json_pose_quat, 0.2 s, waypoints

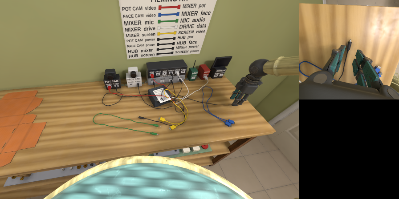R 665 -520 65, -1 -3 -100, -100 6 1, 33. Base. Head 3 48. Camera 129 3 636, 67 3 -75, 5 -100 0
{"arm": {"position": [0.665, -0.520, 0.065], "rotation": [0.014, 0.685, -0.728, 0.010], "gripper": 0.033}, "base": [0.000, 0.000, 0.000], "head": [0.051, 0.841]}

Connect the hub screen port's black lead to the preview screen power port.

{"arm": {"position": [0.669, -0.521, 0.036], "rotation": [0.014, 0.692, -0.721, 0.010]}}
